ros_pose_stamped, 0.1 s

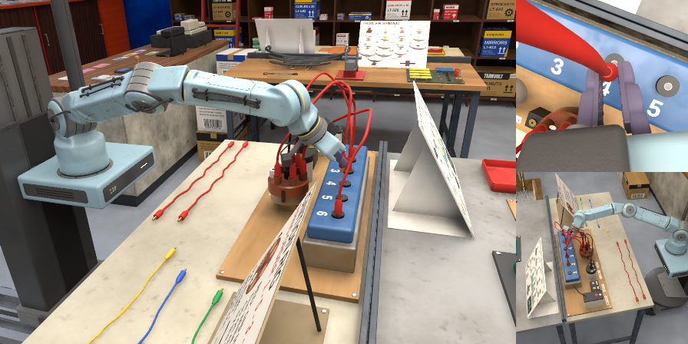R 854 -86 178, 56 34 -75, 53 -85 1, 14. Base. Camera 943 -998 575, -27 86 -43, 96 29 -3
pose: {position: {x: 0.8541, y: -0.0860, z: 0.1781}, orientation: {x: -0.898, y: -0.260, z: -0.341, w: 0.093}}
gripper: {position: 0.0136}
base: {forward: 0.0000, left: 0.0000, turn_left: 0.000}

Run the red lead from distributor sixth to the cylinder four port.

pose: {position: {x: 0.8615, y: -0.0827, z: 0.1620}, orientation: {x: -0.895, y: -0.260, z: -0.350, w: 0.093}}
gripper: {position: 0.0001}
base: {forward: -0.0001, left: 0.0000, turn_left: 0.000}
